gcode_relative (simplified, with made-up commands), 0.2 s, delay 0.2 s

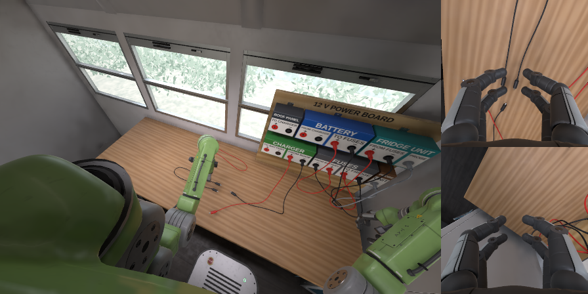R 426 -412 223, 0 0 -100, 76 64 0, 26, tips 19 -21 147, 18 21 147, -18 21 147, -18 -21 146. L 453 262 112, 0 9 -100, 97 23 2, 26, tips 18 21 147, 18 -21 147, -18 -21 147, -18 21 147. Base. Camera 103 30 832, 59 26 -76, 40 -92 0

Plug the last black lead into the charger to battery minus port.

T1 G91 G1 X0.0 Y0.0 Z0.0 A0.0 B0.0 C0.0 S26.2
T2 G91 G1 X5.2 Y-9.6 Z-13.8 A-0.3 B0.4 C-1.2 S25.7
